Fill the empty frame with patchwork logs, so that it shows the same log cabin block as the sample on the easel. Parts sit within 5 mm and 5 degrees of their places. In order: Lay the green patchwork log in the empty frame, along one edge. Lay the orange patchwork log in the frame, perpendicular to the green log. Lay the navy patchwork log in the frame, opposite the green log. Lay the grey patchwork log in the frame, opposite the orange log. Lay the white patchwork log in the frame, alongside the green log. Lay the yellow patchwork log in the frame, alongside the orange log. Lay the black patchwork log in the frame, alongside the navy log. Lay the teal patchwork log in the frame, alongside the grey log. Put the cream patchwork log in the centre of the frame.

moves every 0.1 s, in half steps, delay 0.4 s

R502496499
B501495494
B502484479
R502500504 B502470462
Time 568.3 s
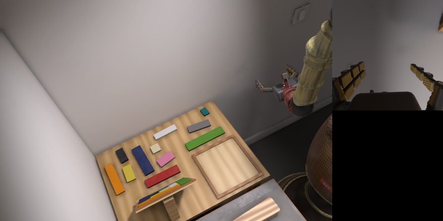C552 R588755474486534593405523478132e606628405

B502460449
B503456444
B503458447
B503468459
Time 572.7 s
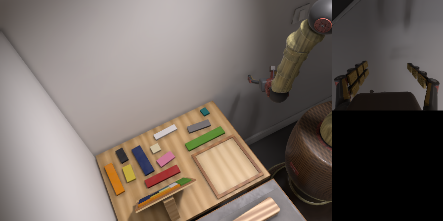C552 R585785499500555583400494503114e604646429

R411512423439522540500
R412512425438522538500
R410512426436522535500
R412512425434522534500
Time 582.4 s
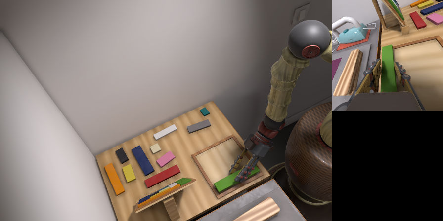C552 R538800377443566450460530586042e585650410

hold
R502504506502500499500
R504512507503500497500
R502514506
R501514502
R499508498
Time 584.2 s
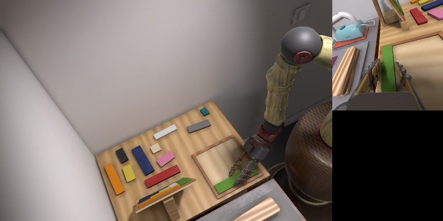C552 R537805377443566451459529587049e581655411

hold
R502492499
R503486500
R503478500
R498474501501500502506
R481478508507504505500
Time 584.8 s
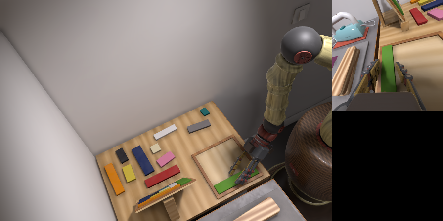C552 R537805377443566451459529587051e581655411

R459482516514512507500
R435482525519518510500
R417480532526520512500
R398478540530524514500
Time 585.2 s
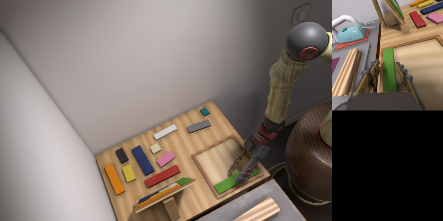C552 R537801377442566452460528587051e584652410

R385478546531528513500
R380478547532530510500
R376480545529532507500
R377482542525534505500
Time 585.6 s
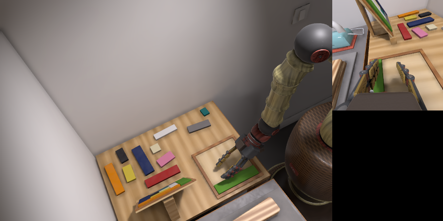C552 R521798383432567471470510595057e587649404

R375484541521534503500
R373486538516534500500
R370488535510536500500
R370490527506536501500
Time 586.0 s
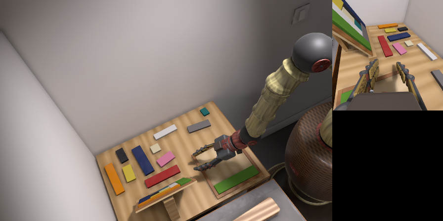C552 R494794393424565501491488599057e585651397

R370492522500538500500
R369494515493538501500
R372498505488538502500
R377502493483538504500
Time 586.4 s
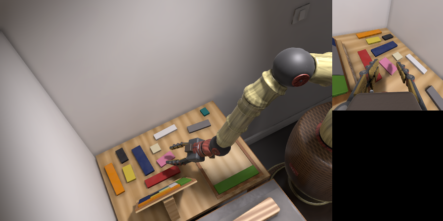C552 R465792401428564527517478596057e571657391

R384504482478538505500
R393508474474538506500
R399512466469536507500
R409516459466530510500
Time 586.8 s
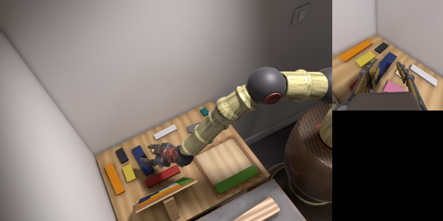C552 R437792403439566543543483589057e554668387

R418518454466526512500
R432518458470522514500
R451516465477516513500
R467510476483510511500
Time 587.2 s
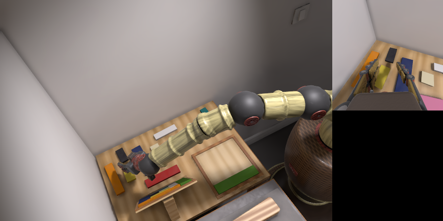C552 R413795396449574544567502574057e541688383

R482504484489506509500
R494502492494502505500
hold
hold
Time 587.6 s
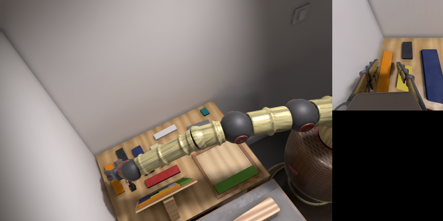C552 R399800388449578537577521560057e534712381

hold
hold
hold
hold
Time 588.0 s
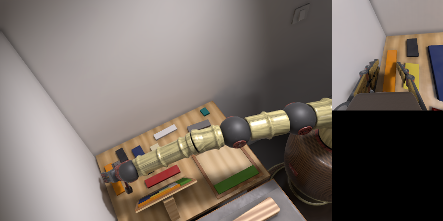C552 R396801386448578535577526558057e533719381

R511494504
hold
hold
hold
hold
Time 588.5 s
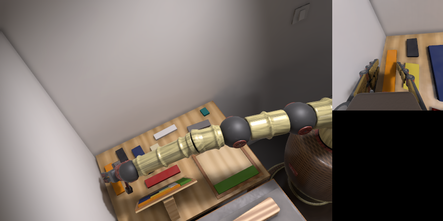C552 R396801386448578535577526558057e533719381

R507510499500500503500
R509522498498500504500
R510526500
R507518499498500501476
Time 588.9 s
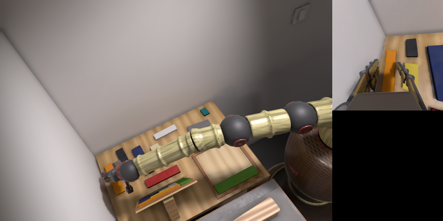C552 R397801386448578535577526558057e533717381

R507514502
R507508502
hold
hold
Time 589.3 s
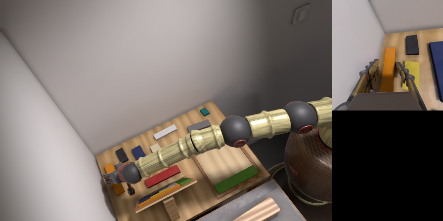C552 R397806386446577534577528558057e533718381

R506494501
hold
hold
R506490501
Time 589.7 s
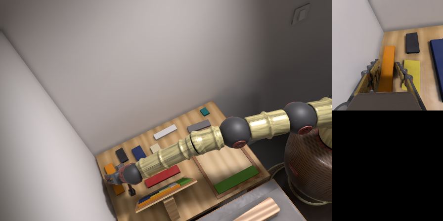C552 R397808386446577534577528558047e533720381

R506484501
R506474501
R510470502500502500500
R524472514500508500500
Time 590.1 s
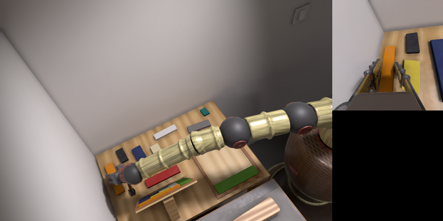C552 R397808386446577534577528558042e533720381

R542478525500512500500
R561478536502516499500
R577476543500518497500
R594472547500518497500
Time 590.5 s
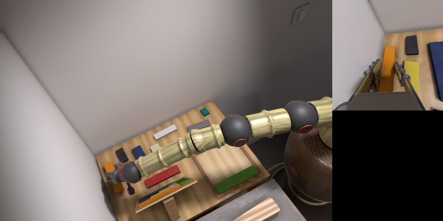C552 R398803386447577535577528557042e533717381

R605472551500516500500
R613472552500512500500
R619472552502508499500
R625472550502502499500
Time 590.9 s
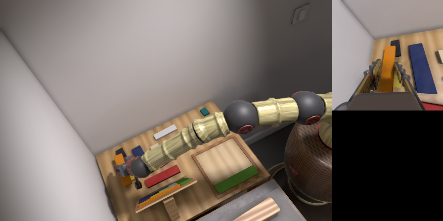C552 R411799394451577541583528548042e537699382

R628474545502498499500
R633478535500494497500
R634484524500492497500
R636494507502492496500
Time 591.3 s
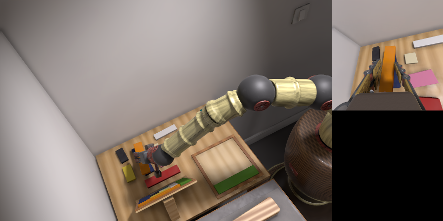C552 R436793405453576544586529542042e547675386

R636504492502494496500
R630514473500494497500
R626520458499496498500
R614526447499498498500
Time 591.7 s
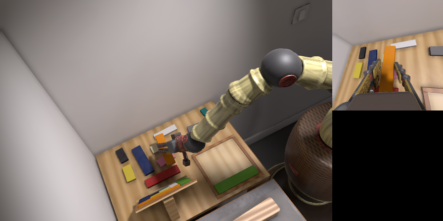C552 R464790411450577541583529548042e563656391

R598530443500498500500
R573530444500496500500
R556526451
R537518467499498498500
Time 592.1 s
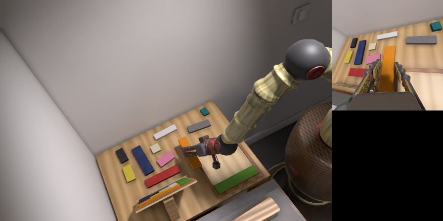C552 R492793404449577539581528551042e578649389

R523512481
R511504491
hold
hold
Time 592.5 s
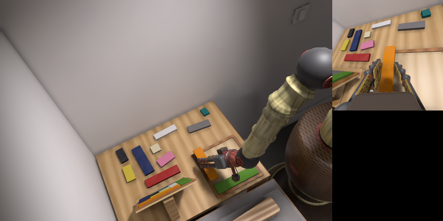C552 R507799393448577538580528553042e583650381

hold
hold
hold
R498498501
R496498501
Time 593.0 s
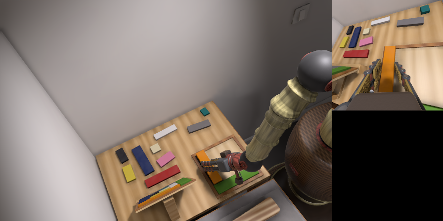C552 R509801391449577537580528553042e584650379

hold
hold
hold
R501502504501500502500
R501506507
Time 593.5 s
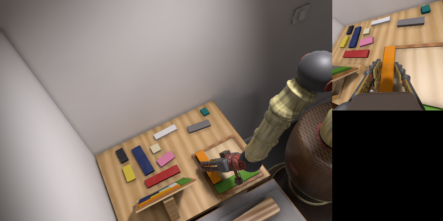C552 R509801391449577537580528553042e583651379

R501510504
R503508503
R503506500
R503502497
R502504499
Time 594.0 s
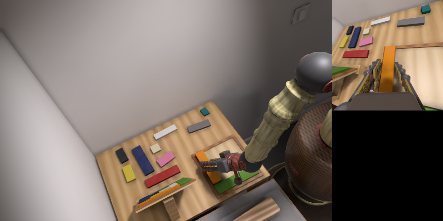C552 R508802391448577538580528553042e582652379

R501508502
R500508503
R498504501500500500510
R500500500500500500506
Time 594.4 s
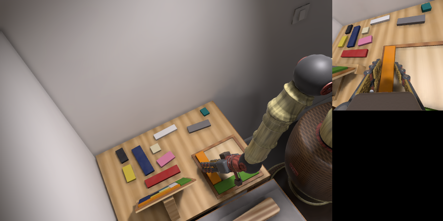C552 R509804391448577538580528553042e582653379

hold
hold
hold
hold
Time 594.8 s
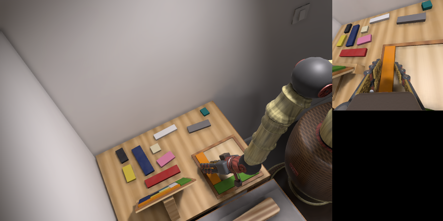C552 R509806391448577538580528553042e580655378

hold
hold
R501492504
R500486503
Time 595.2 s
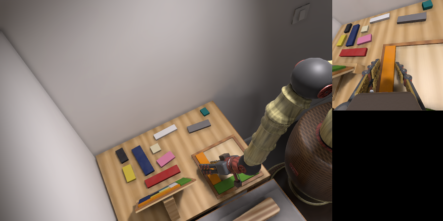C552 R508806391448577538580528553048e580655378

R501478502
R500474503500500500517
R482480512500498497500
R462490523501496494500
R438494535501494492500
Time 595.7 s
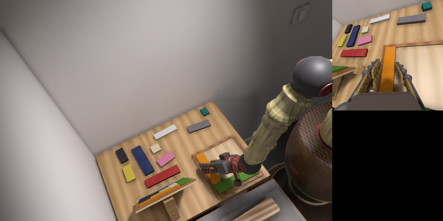C552 R508804391448577538580528553048e581654378

R422490544504494492500
R409490550505494491500
R397490554505494491500
R392490555505496493500
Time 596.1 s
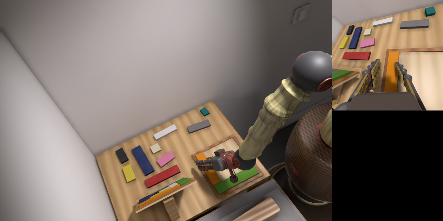C552 R503801394450578537580525555048e580652381

R390492552503496497500
R388492543506500501500
R387494536508504504500
R384496523514508507500
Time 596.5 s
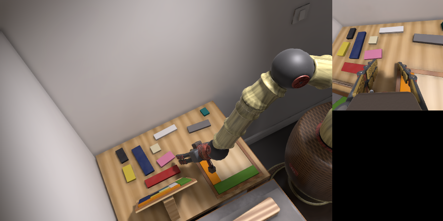C552 R481800405454580538579517559065e569654387

R383498516520512509500
R391498507523516509500
R405500501523516512500
R425500497519512513500
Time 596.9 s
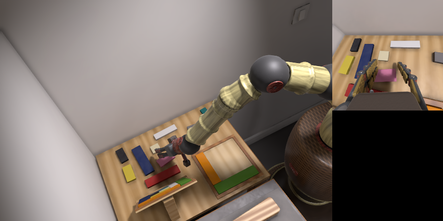C552 R456800414455579542580514559065e556662392

R445500496516510513500
R463496497512506511500
R481496495508502506500
R493496495
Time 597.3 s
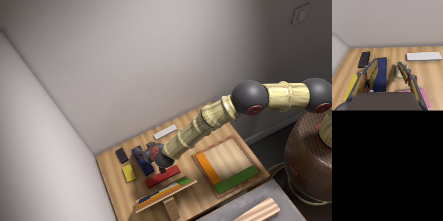C552 R433801416457569559585510551065e543682388

R500496497
hold
hold
hold
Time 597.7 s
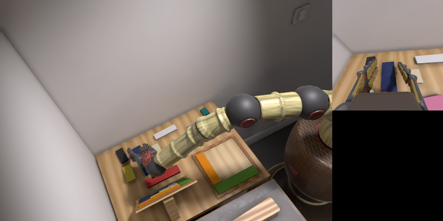C552 R425802416457562565587511548065e539694385

hold
hold
R503494497
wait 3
R504510499
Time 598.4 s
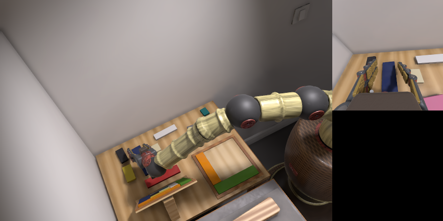C552 R425802415456562565587511548065e539694384

R505522496
R503526497
R503520500501500502475
R504514502
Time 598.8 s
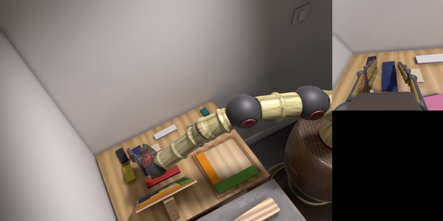C552 R425801415456562565587511548065e539694384

R503506500498500501500
R503500500
hold
hold
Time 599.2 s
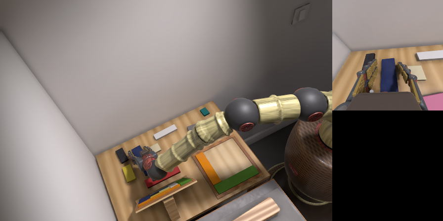C552 R425807415456561565587511548065e538698383

hold
hold
R503492500
R503486500
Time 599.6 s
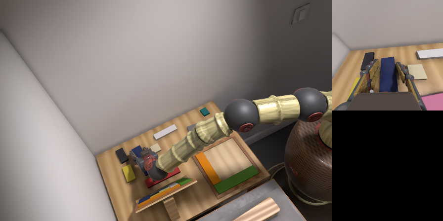C552 R425808415456562565587512548051e538699384

R503476500
R506470501500498500500
R517474504502492499500
R532484507502484499500
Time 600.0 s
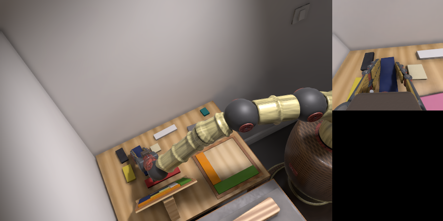C552 R425808415456562565587512548048e538699384

R550488510501474502500
R567488509501468502500
R587486508501462502500
R599486507500460500500
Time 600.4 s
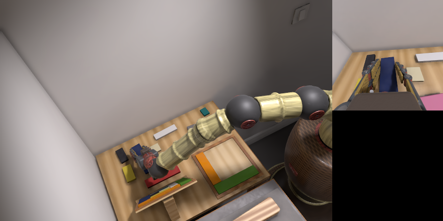C552 R427804415454562564586511551048e539693384

R608488502500458497500
R612488498500456497500
R616490495500454497500
R616492495500454497500
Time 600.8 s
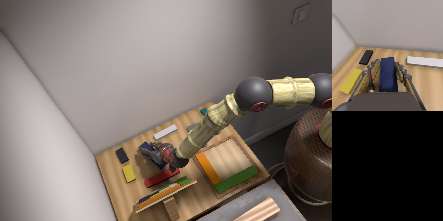C552 R440801417439560552571512570048e548677390

R613494492502452496500
R610496492502450496500
R610500492502446499500
R612502491500442500500
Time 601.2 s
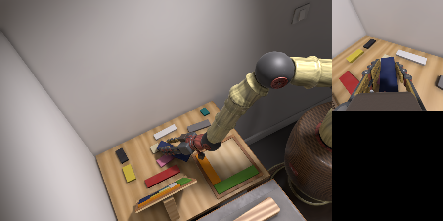C552 R465799417426561529544511589048e563663399

R606504490498444501500
R593504490498448501500
R575504493500456503500
R559502496500464503500
